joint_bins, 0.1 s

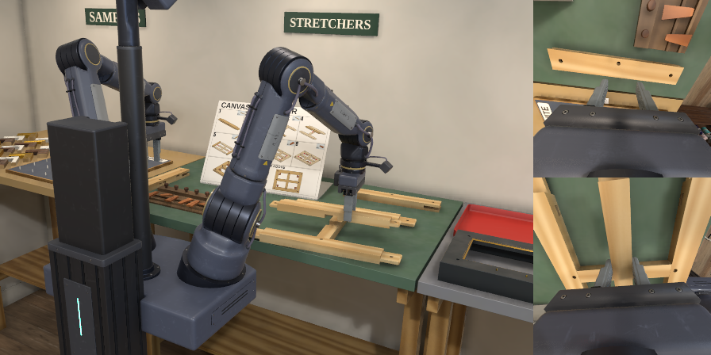R joints -16 9 -39 107 -15 59 67, 368 -375 56, -1 0 -100, -99 -13 1, 33. L joints 2 9 -10 101 -20 67 -91, 402 338 90, 0 0 -100, -100 -5 0, 50. Torso joints 453. Base. Camera -885 -812 560, 84 46 -30, 49 -87 2

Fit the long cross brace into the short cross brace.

130 130 128 129 129 125 126 55 128 128 128 128 128 128 128 117 128 128 128 128
